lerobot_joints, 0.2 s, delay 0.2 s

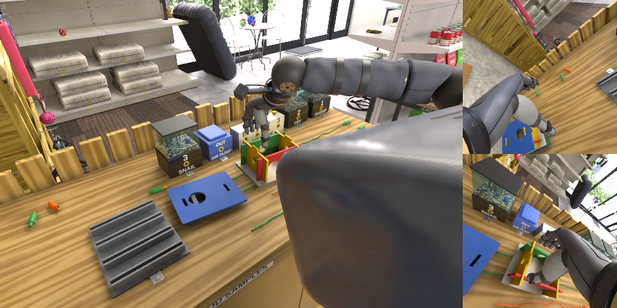R joints 131 52 -119 100 84 -69 58, 588 -284 127, 0 0 -100, 98 -18 0, 75, tips 15 2 124, 21 91 126, 4 92 125, -12 92 121, -27 93 108. L joints 108 53 -66 84 78 -97 27, 580 339 250, 0 0 -100, -100 0 0, 96, tips 15 12 123, 21 -106 124, 4 -106 125, -13 -107 122, -28 -104 102. Torso joints 726. Camera 91 129 501, 69 -46 -56, -57 -82 -3
{"right_j1.pos": 131.0, "right_j2.pos": 51.9, "right_j3.pos": -119.1, "right_j4.pos": 100.3, "right_j5.pos": 83.6, "right_j6.pos": -69.1, "right_j7.pos": 58.4, "right_grip.pos": 78, "right_thumb_x.pos": 14.5, "right_thumb_y.pos": 1.8, "right_thumb_z.pos": 124.2, "right_index_x.pos": 21.4, "right_index_y.pos": 91.3, "right_index_z.pos": 125.7, "right_middle_x.pos": 3.6, "right_middle_y.pos": 91.6, "right_middle_z.pos": 125.4, "right_ring_x.pos": -12.3, "right_ring_y.pos": 92.5, "right_ring_z.pos": 121.3, "right_little_x.pos": -27.3, "right_little_y.pos": 92.6, "right_little_z.pos": 108.0, "left_j1.pos": 108.0, "left_j2.pos": 53.3, "left_j3.pos": -66.3, "left_j4.pos": 83.7, "left_j5.pos": 77.9, "left_j6.pos": -96.8, "left_j7.pos": 27.3, "left_grip.pos": 100, "left_thumb_x.pos": 15.1, "left_thumb_y.pos": 12.0, "left_thumb_z.pos": 123.1, "left_index_x.pos": 21.1, "left_index_y.pos": -105.7, "left_index_z.pos": 124.2, "left_middle_x.pos": 4.0, "left_middle_y.pos": -106.2, "left_middle_z.pos": 125.3, "left_ring_x.pos": -12.5, "left_ring_y.pos": -106.9, "left_ring_z.pos": 121.5, "left_little_x.pos": -28.1, "left_little_y.pos": -104.4, "left_little_z.pos": 102.2, "t1.pos": 725.8}

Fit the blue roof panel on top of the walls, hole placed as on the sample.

{"right_j1.pos": 132.3, "right_j2.pos": 48.8, "right_j3.pos": -118.5, "right_j4.pos": 99.4, "right_j5.pos": 84.0, "right_j6.pos": -73.7, "right_j7.pos": 65.0, "right_grip.pos": 87, "right_thumb_x.pos": 14.5, "right_thumb_y.pos": -6.5, "right_thumb_z.pos": 123.7, "right_index_x.pos": 20.9, "right_index_y.pos": 98.1, "right_index_z.pos": 125.7, "right_middle_x.pos": 3.6, "right_middle_y.pos": 99.8, "right_middle_z.pos": 125.5, "right_ring_x.pos": -12.3, "right_ring_y.pos": 100.1, "right_ring_z.pos": 121.3, "right_little_x.pos": -27.8, "right_little_y.pos": 96.6, "right_little_z.pos": 105.8, "left_j1.pos": 107.9, "left_j2.pos": 53.4, "left_j3.pos": -66.3, "left_j4.pos": 83.7, "left_j5.pos": 77.9, "left_j6.pos": -96.7, "left_j7.pos": 27.3, "left_grip.pos": 100, "left_thumb_x.pos": 15.1, "left_thumb_y.pos": 12.0, "left_thumb_z.pos": 123.1, "left_index_x.pos": 21.1, "left_index_y.pos": -105.6, "left_index_z.pos": 124.2, "left_middle_x.pos": 4.0, "left_middle_y.pos": -106.2, "left_middle_z.pos": 125.3, "left_ring_x.pos": -12.5, "left_ring_y.pos": -106.9, "left_ring_z.pos": 121.5, "left_little_x.pos": -28.1, "left_little_y.pos": -104.4, "left_little_z.pos": 102.2, "t1.pos": 725.8}
